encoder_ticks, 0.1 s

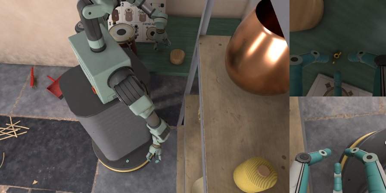R joints 17 19 -109 39 -134 46 117, 88 -314 333, -34 -25 -91, -28 95 -15, 36, tips 0 -26 146, 22 13 147, -22 13 147. L joints 96 35 -125 98 -108 68 -118, 498 214 797, 0 -1 -100, -94 -35 0, 46, tips 0 33 136, 26 -15 134, -26 -15 133. Torso joints 338. Base. Camera -121 -647 1839, 25 47 -85, 84 -53 -4
2240,2270,808,2488,523,2576,3380,36,0,-26,146,22,13,147,-22,13,147,3144,2451,631,3163,825,2827,709,46,0,33,136,26,-15,134,-26,-15,133,338,0,0,2048

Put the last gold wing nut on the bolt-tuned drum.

2240,2270,808,2488,522,2576,3381,36,0,-26,147,23,13,147,-22,13,147,3133,2443,628,3150,822,2818,688,42,0,31,133,24,-14,132,-24,-14,131,338,0,0,2048
